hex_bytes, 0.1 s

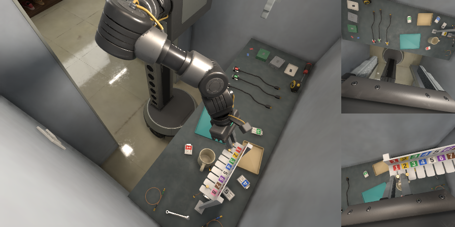R 215 619 234, 40 87 -30, -59 -1 -81, 15. L 359 382 653, 0 100 0, -61 0 -79, 110. Base. Camera 1018, 0 87 49, 100 0 0

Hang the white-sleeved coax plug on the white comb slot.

7C78447D87FE7FD80FDCB800800800800800800000800800800
